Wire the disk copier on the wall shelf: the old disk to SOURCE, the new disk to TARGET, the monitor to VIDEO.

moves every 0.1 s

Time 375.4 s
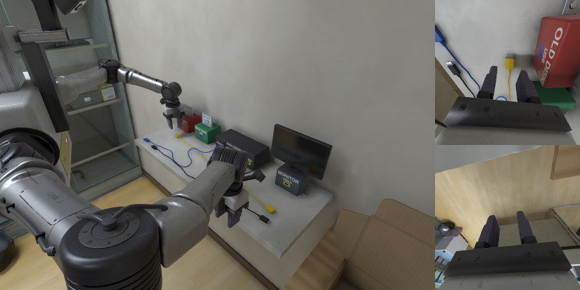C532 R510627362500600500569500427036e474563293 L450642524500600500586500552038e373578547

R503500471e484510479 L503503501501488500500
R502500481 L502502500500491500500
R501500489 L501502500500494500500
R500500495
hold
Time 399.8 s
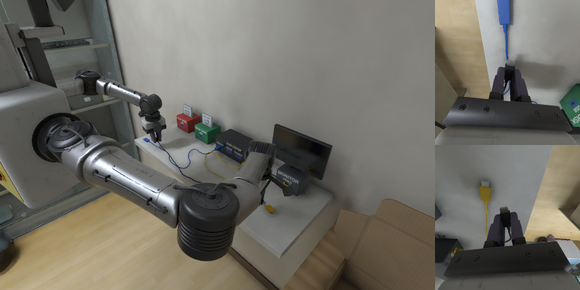C532 R534641397500600500450500413015e499580324 L432646499500600500584500554015e356585526

R480495531500482500500 L507500517500519500500e501495500
R481499532500482501500 L507500517500519500500
R482500533500482501500 L507500517500519500500
R483500533500483500500 L507500517500519500500
R484500533500483500500 L507500517500519500500
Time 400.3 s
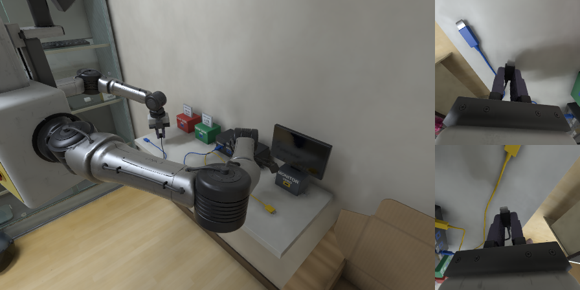C532 R524640414500600500480500402015e506577336 L435646508500600500598500522015e357584526

R484500533500482500500 L506500517500519500500
R485500534501482500500 L506500517500519500500
R487500535501482500500e510490533 L507500517500519500500
R489500535500482500500 L507500517500519500500
R491499536500482500500 L508500517501519500500
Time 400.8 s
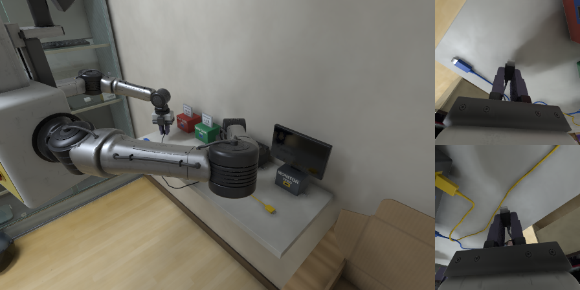C532 R516640432500600500513500401015e512572353 L439646517500600500599500487015e359585525

R492500536500483500500 L508500517501519500500
R494500536500482500500 L508500516500520500500e506498497
R498500535500482500500 L508500516500519500500e506498497
R500501533500482500500 L508500516500519499500e507499497
R503505528501483500500 L509501515500519500500
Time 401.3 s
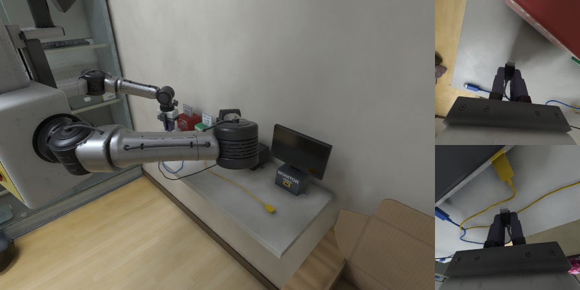C532 R514640450500600499544499410015e514571372 L443646526500600500589500454015e363585524

R505510523501483500500 L508502513500519500500
R505517515500483500500 L507504510500518500500
R504520510500485500500 L506504508500516500500
R502518505500489500500 L504504505500512500500
R501511501500493500500 L502503503500507500500
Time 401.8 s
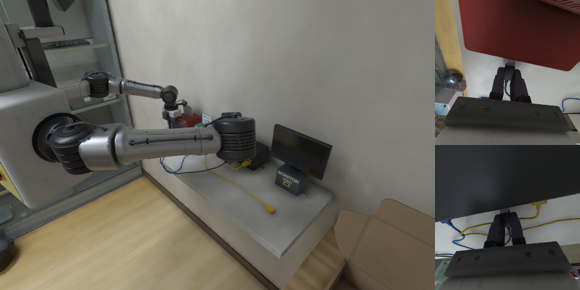C532 R516648458500600500566500425015e514574381 L446648531500600500573500431015e367586521

R500505500 L501501501500503500500
hold
hold
hold
R500500502 L498500501 B500500499
R498500505500499500500 L495500503 B500500495
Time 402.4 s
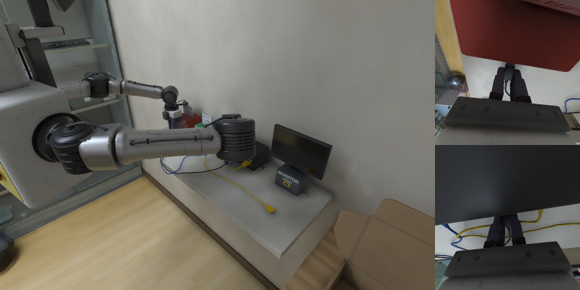C532 R516650458500600500569500428015e514574382 L446648531500600500569500428015e367587521

R497500508500498500500 L493500505500499500500 B500500492
R497500508 L493500504500498500500 B500500491
L496500502
R499500502
hold
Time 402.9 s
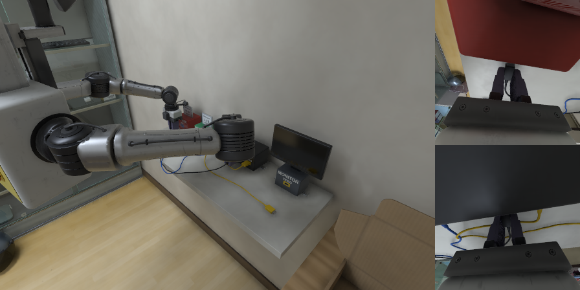C532 R516650458500600500569500427015e514574382 L447648531500600500569500428015e367587522

hold
L500500500
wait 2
R503500503 L503500502
R505499505 L505500505
R506499506 L507499506
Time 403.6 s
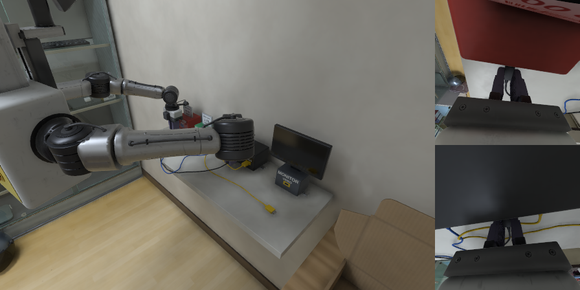C532 R517650459500600500569500427015e514575383 L447648532500600500569500428015e368587522

R507499506 L506499506
R506500506 L506500505
R506500506 L506500505
R505500505 L505500505
R505500505 L505500505
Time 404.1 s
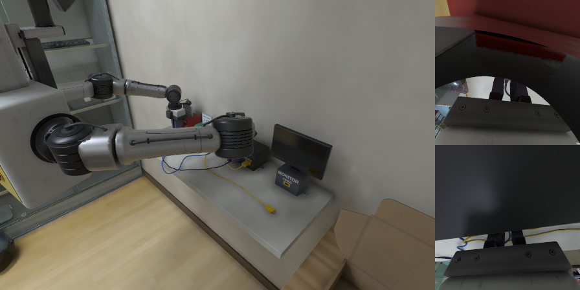C532 R520649462499600499569500427015e513575386 L450648534499600500569500428015e372587520

R506500505 L505500506
R507500506 L506500506
hold
hold
R506500505
hold
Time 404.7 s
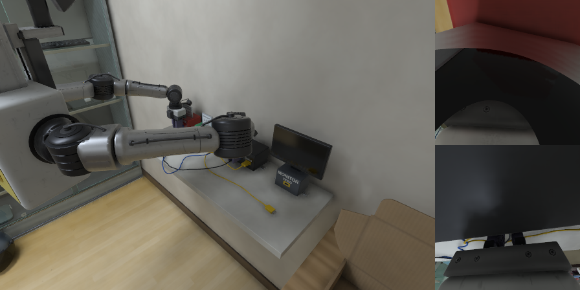C532 R520649462499600499569500427015e513575387 L451648535499600499569500428015e373587519

R506500505 L505500505
R508500507 L506500507
R510500509 L508500509
R511500510 L509500510
R510500509 L510500510
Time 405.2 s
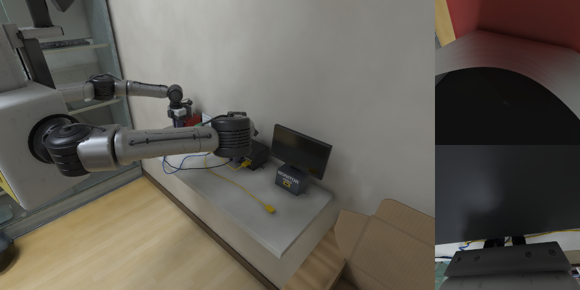C532 R521649463499600499569500428015e513575388 L452648536499600499569500428015e375587518

hold
L507500507
R506500505 L504500504
R503500502 L501500501
R501500500 L499500500
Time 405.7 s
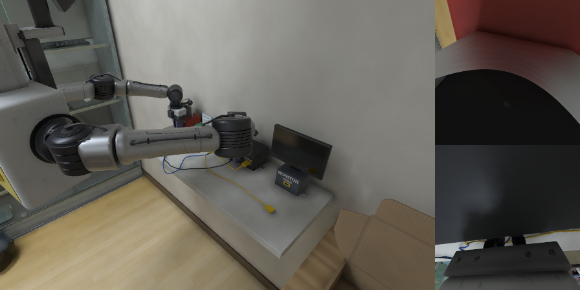C532 R521649463499600499569500428015e513575387 L452648536499600500569500428015e374588518

R499500499 L498500499
L498500499
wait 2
R500500499500500500523 L498500499500500500518
R500500500 L499500500
hold
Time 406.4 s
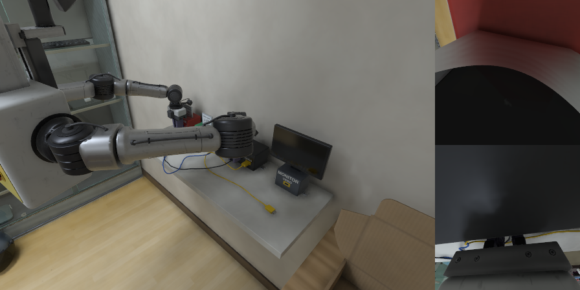C532 R521649463499600500569500428015e513575386 L452648536500600500569500428018e373588519

R500499499 L499499499
R499495499 L499495499
R499490498500501500500 L499490499500499500500
R499485496500504500500 L498486498500496500500
R500483493500507500500 L496485497500492500500
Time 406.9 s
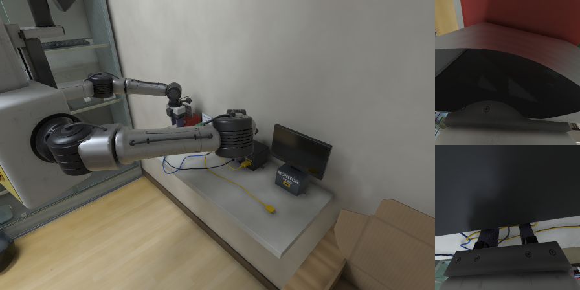C532 R521646462500600500567500426038e513574385 L451645535500600500571500429033e371586520

R501486486500512500500 L493489495500487500500e491491506
R501491479500516500500 L490494493500483500500e488491507
R503496474500518500500 L487498491501481500500
R505500470500518500500 L485500489501481500500
R508501469500518500500 L483500489500481500500
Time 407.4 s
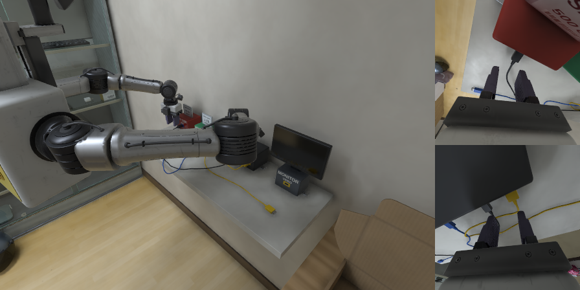C532 R522641451500600500544500410038e514572373 L445641531500600501588501453033e365582524

R510500470500518500500 L483500490500481499500
R512500471500518500500 L484500491500481500500
R513500471500518500500 L484500490500481500500
R514500471500518500500 L484500490501481500500e486497506
R514500472500518500500 L483500491501481500500e486495506
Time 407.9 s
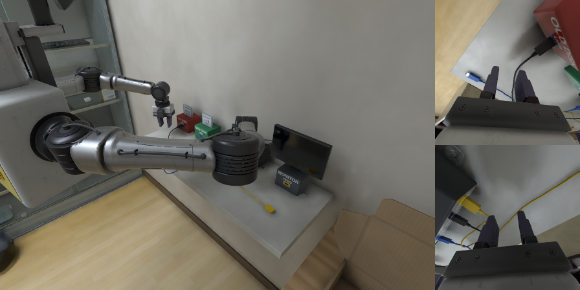C532 R528641435500600500513500401038e513573358 L437641526500600502599500486033e356582528

R515500472500518500500e495501478 L483500491500481500500
R516500472500518500500 L483500492500481500500
R516499473500518500500 L483500492501481500500
R516501472499518500500 L483500492501480501500
R516501473500518500500 L482500491500481501500
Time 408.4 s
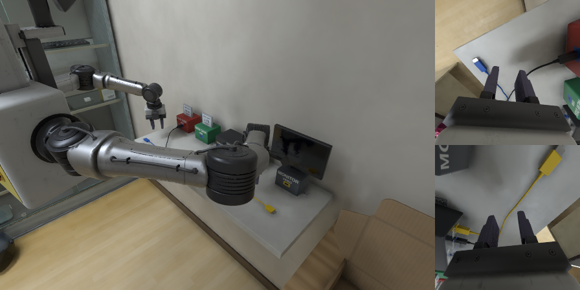C532 R535641422500600500483500401038e510574346 L429641522500600504599500517033e348581530

R516500473500518500500 L483500492500481500500
R515500473500518500500 L483501492501481500500
R515500472500518500500 L483500491501481500500
R515500473500518500500 L483500491500481501500e487496503
R513500475500518500500 L484500492500481501500
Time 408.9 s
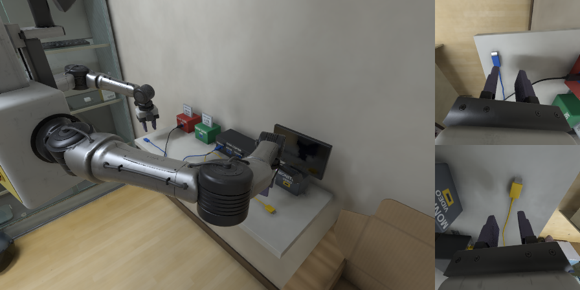C532 R544641406500600500449500414038e506577336 L419641517498600504585500553033e341580532

R511501479500518500500 L487501494500481501500
R509501482499518500500 L489501495501481500500
R506501487499517500500 L493501495501482500500
R504501491500515500500 L495500497500484501500
R502501495500511500500 L497501499500488501500
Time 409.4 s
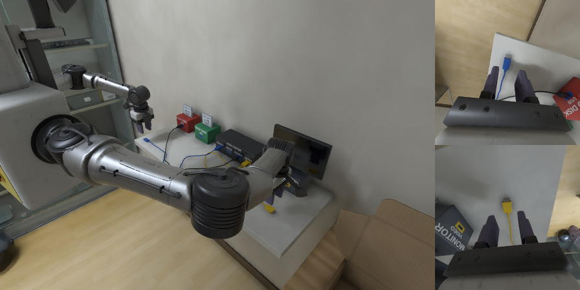C532 R548642398500600500427500432038e504578332 L414642514496600504565499576033e338581533

R501501498500507500500 L499501500500493500500
L500500500500497500500
R500500500500501500500
hold
hold
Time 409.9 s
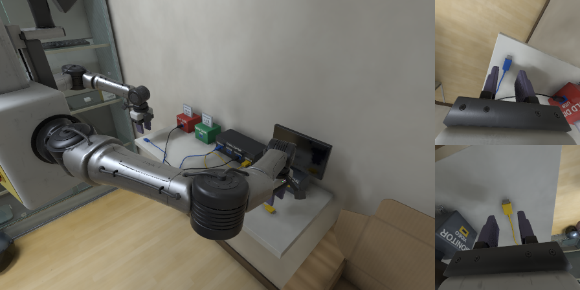C532 R549642398500600500421500439038e504578331 L413642514495600504558500582033e338581533

R499508502 L501508499500501500500
R498517504 L503516497500502500500
R496526506500499500500e505499509 L505526496500503500500
R495530507e507499512 L507530495500504500500
R496525506500499500500e505499511 L505527496500503500500
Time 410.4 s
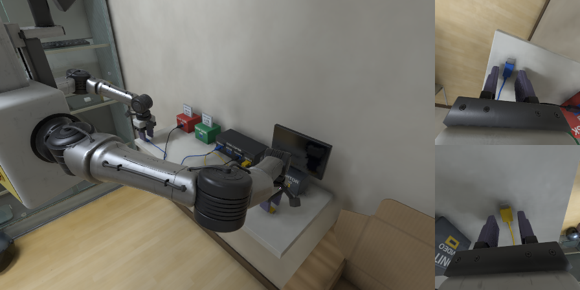C532 R547652400500600500421500438038e506578335 L415651513495600504561500579033e341586532

R498516504 L503517497
R499508502 L501507499500501500500
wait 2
L500500500
R500499500500500500462 L500500500500500500467
hold
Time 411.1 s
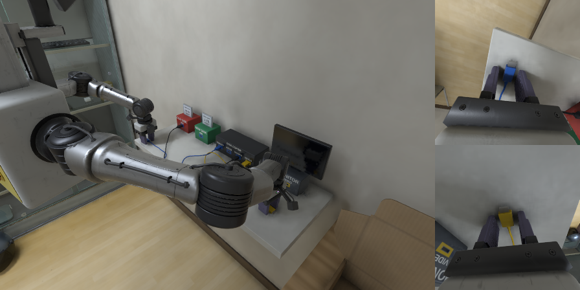C532 R547656401500600500422500438038e506578337 L416656512495600504562500578033e342589531

hold
hold
hold
hold
hold
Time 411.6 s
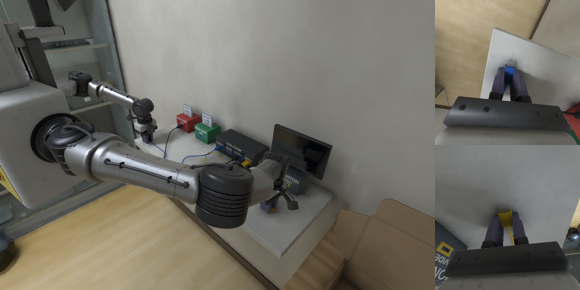C532 R547656401500600500422500438020e506578337 L416656512495600504562500578015e342589531

hold
R500499500 L500499500
R500495500 L500494500
R500489500500499500500 L501487500
R501484501500496500500 L503479498500504500500
R501483502500492500500 L505473496500509500500
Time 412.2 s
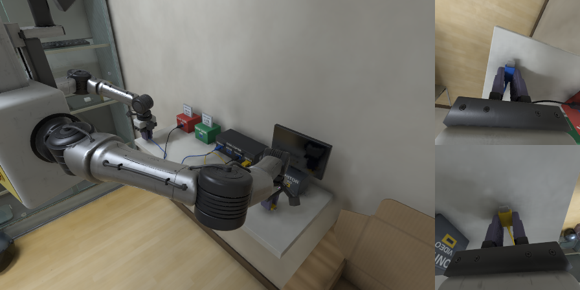C532 R547652401500600500423500436020e506578336 L416651512495600504564500577015e342586531

R502485503500486500500 L511472492500514500500
R503490504500482500500 L516476489500518500500e517483497
R504495505500481500500 L522482487500520500500
R505499506500481500500 L525489487500520500500
R505501506500481500500 L526495488500520500500
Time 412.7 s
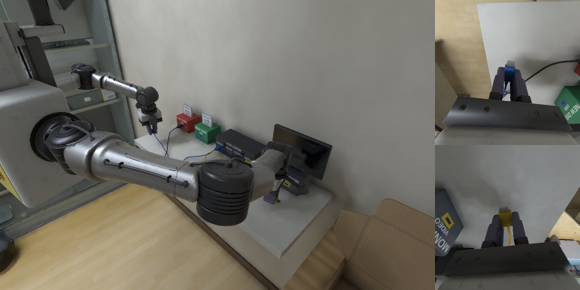C532 R549648403500600500449500414020e507576337 L427640505497600505587500550015e351580530

R505500506500480499500 L527498490500520499500
R505499507500480499500 L528500491500520499500
R505500506500481500500 L528501492500520500500
R505500506500481500500 L529500493500520500500
R505500506500481500500 L529500494500519500500
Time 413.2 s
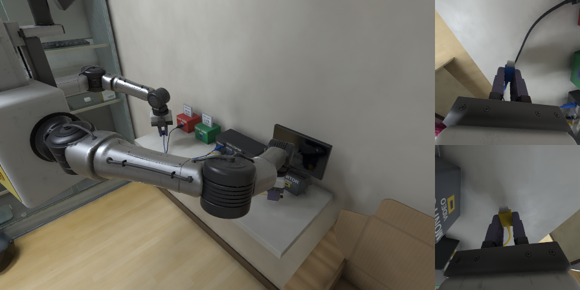C532 R551648406500600500478500402020e508576341 L440640501499600506598500519015e364580524

R505500506500481500500 L529500496500520500500
R505500506500481500500 L529500497500520500500e525498486
R505499506500480500500 L529500497500520499500
R505499506500480500500 L529499499500520499500
R504500506500481500500 L529500500500520500500
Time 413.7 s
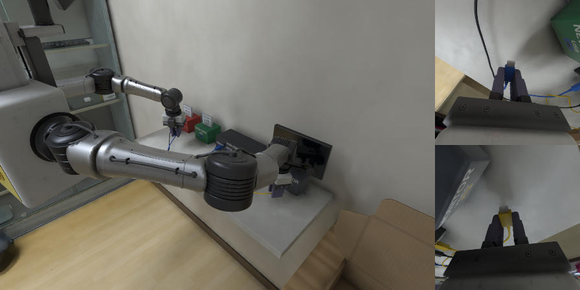C532 R554647410500600500518500402020e510576345 L457640500501600506598500479015e376581517

R505501506500481500500 L529500501500520500500
R505500506500481500500 L528500502500520499500
R505500506500480500500 L526501504500520499500
R505501506500480499500 L522505505500520500500
R505503505500481499500 L518511505500520500500
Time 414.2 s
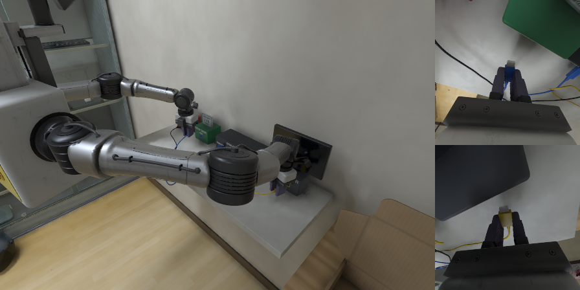C532 R557648413500600500551500414020e511577349 L470641502503600504584500446015e387583508

R504504504500482500500 L513517504501519500500
R502504503500484500500e502497507 L508520504501517499500e505507493
R501503502500488500500 L504517502500512500500e503508495
R501501501500493500500 L502510501500508500500
R501501500500497500500 L501505500
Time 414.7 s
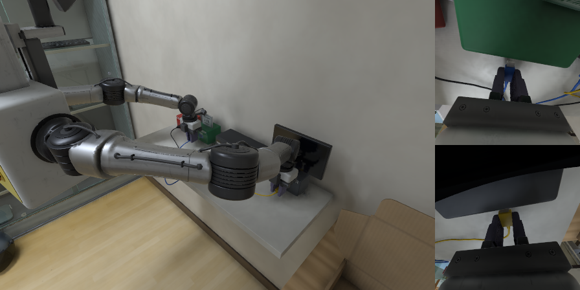C532 R558649414500600500568500427020e511576352 L473649503504600504569500428015e391588504

hold
hold
L499500500
hold
hold
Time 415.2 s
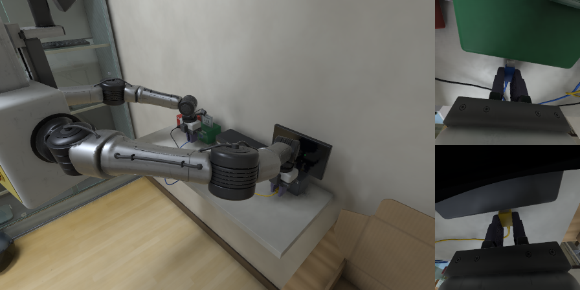C532 R558650414500600500569500427020e511576352 L473649503504600504569500428015e391588504

L503500502
L506500504
L507500506
L507500506
L506500505
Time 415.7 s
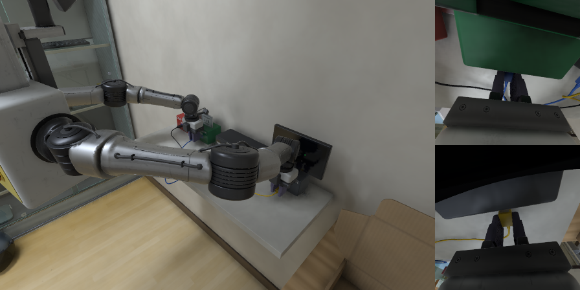C532 R558650414500600500569500427020e511576352 L476649505504600504569500428015e393589501

L506500505
L505499505
L505499505
L505500505
L505500506
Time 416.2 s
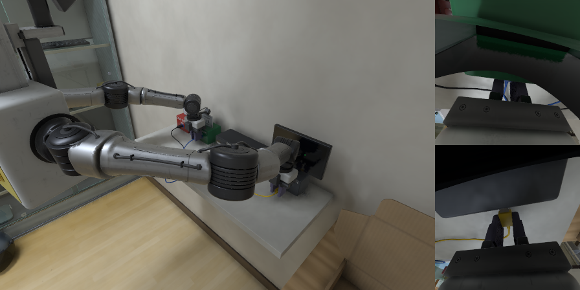C532 R557650414500600500569500427020e511576352 L478649507504600504569500428015e396589498

R502499501500499500500
L504500505
hold
hold
L504500505
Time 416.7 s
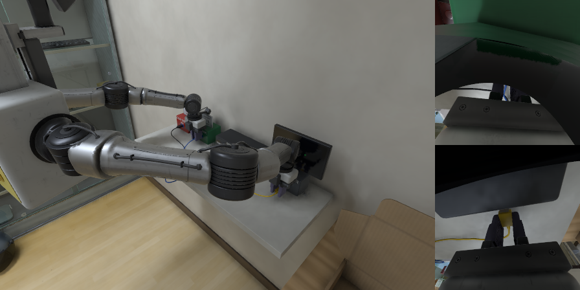C532 R557650414500600500569500428020e512576352 L478649507504600504569500428015e397589497

L505500506
L506500506
L505500506
hold
hold
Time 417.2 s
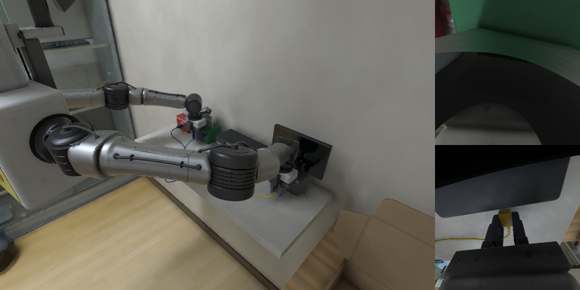C532 R557650414500600500569500428020e512576352 L479649508503600504569500428015e398589496

L502500503
L500500501
L499500500
L498500499
hold
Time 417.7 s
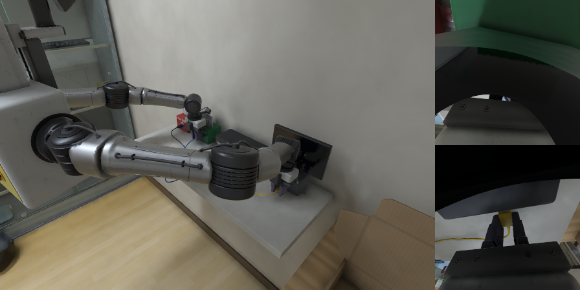C532 R558649414500600500569500428020e512576352 L479649508505600504569500428015e396590498

L498500498
hold
hold
R501501502 L499499500500500500511
R503501505 L500499501
R505501507
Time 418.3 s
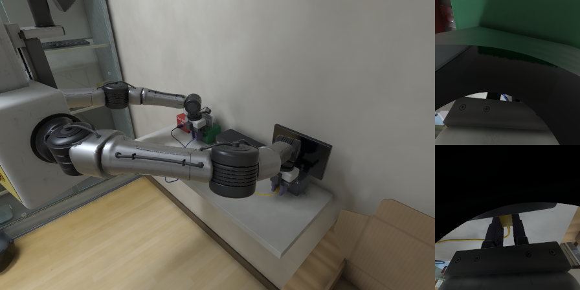C532 R559650415500600500569500428020e512576354 L479649508505600505569500428020e396590498

R506500507
R506500506
R506500505 L500500499
R505500504 L499501499
R505500504 L499500499
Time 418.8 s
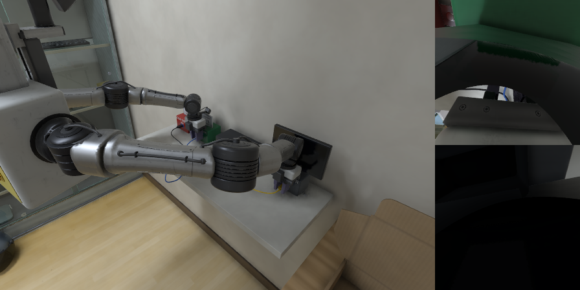C532 R561650418500600500569500428020e513577358 L478649508505600505569500428026e396589498

R506500506
R507500507
hold
L501499502
R504501504
hold
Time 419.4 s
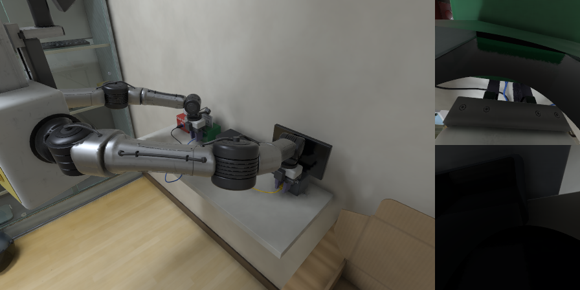C532 R562649419500600500569500428020e513577360 L478649507505600504569500428026e396589498

R503501504
hold
hold
L502499502
L502498503
hold
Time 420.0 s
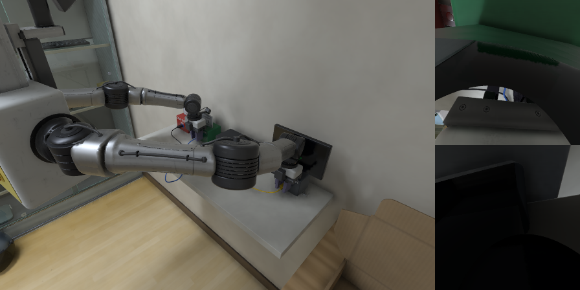C532 R563649419500600500569500428020e513577360 L478649508505600504569500428026e396589498

hold
hold
R503501504
R504501505
hold
R505501506
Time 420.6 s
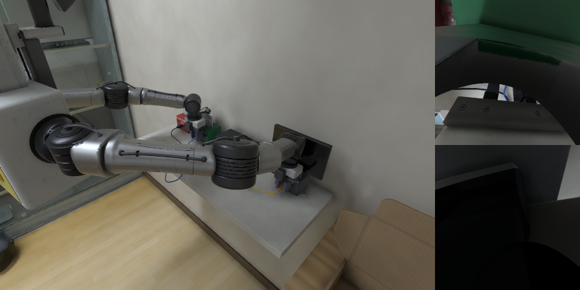C532 R563649419499600500569500428020e513577361 L478649508505600504569500428026e396589498

hold
R505501505
R503501504
R501501502
R499501501
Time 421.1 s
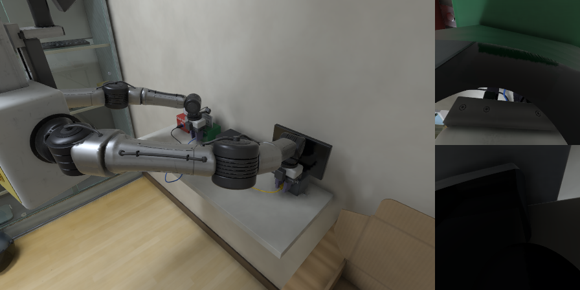C532 R563649419499600500569500428020e513577360 L478649508505600504569500428026e396589498

R498501500
R498501500
hold
hold
R500501502
R501501503
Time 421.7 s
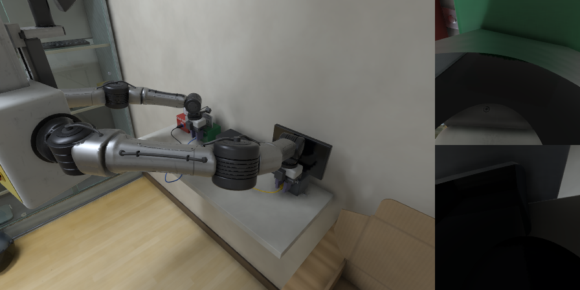C532 R563650419500600500569500428020e513577360 L479649508505600505569500428026e396589498

R503501504
R505501506
R506501506
R506501506
L502499502500500500500
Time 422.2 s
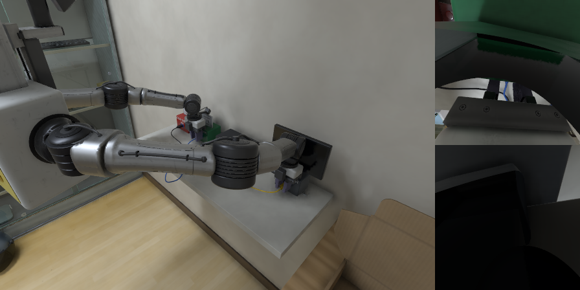C532 R563649419499600499569500428020e513577361 L478649507505600504569500428026e396589498

hold
R503501504
R501501502
R499501501
R498501500
hold
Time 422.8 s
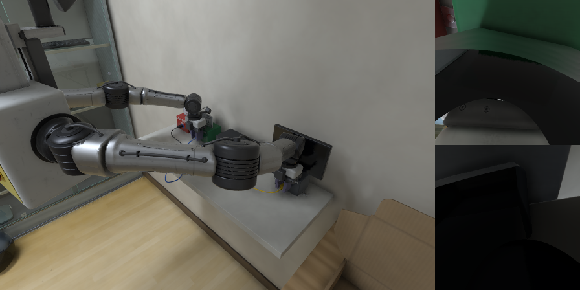C532 R563649419500600500569500428020e513577360 L479649508505600504569500428026e396589498

hold
hold
R499501501500501500516 L500500500500500500510
hold
hold
R499498500 L499497501
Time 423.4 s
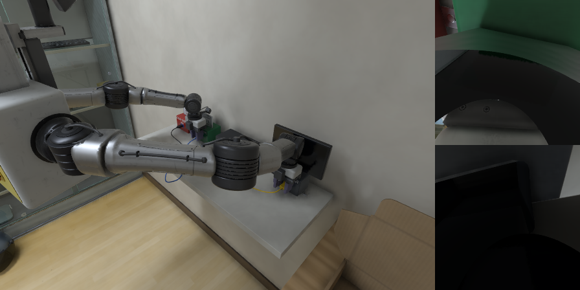C532 R562650419500600500569500427036e513577360 L479649508505600504569500428032e396589497

R500480499 L500480500
R499461498e498485489 L499461500e497475509
R496450494 L495450496
R491452486 L486452492
R484468472 L471468487
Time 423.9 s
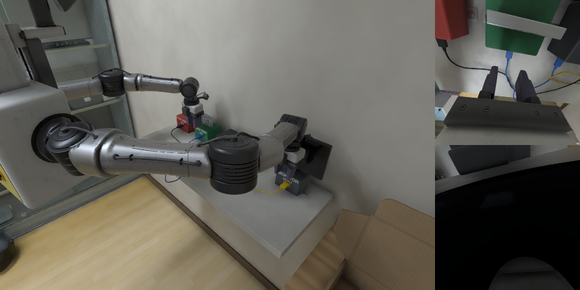C532 R560629415501600500569500427036e511571352 L475628506505600505569500428036e392578504

R481485461 L459485484
R483497458 L456497486e464492531
R488500463 L462500490e471493523
R493500474e489508476 L474500494
R495500484 L483501496
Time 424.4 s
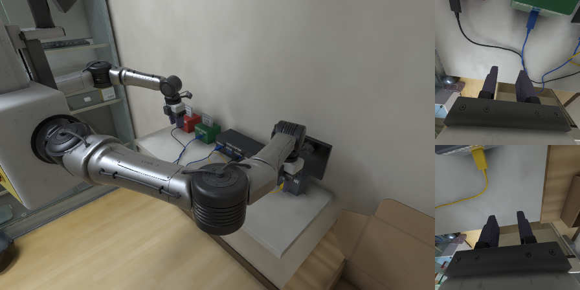C532 R553627397501600500569500427036e504576332 L457626500505600505569500428036e376573517

R498499493 L492500498
hold
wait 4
L500500499
L500501499
hold
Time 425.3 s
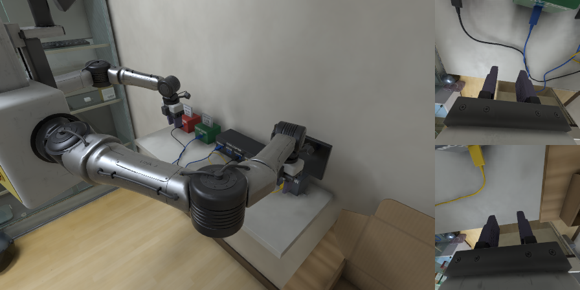C532 R553627396500600500569500427036e504576331 L455626500505600504569500428036e374573519

hold
hold
hold
hold
hold
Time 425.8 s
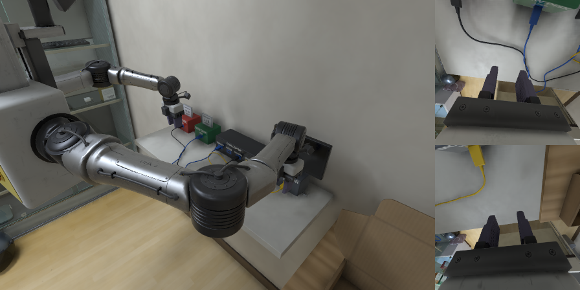C532 R553627396500600500569500427036e504576331 L455626499505600504569500428036e375573519

hold
hold
hold
hold
hold
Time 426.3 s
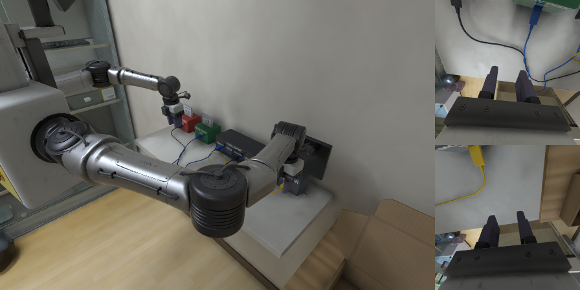C532 R553627396500600500569500427036e504576331 L455626499505600504569500428036e375573519

done
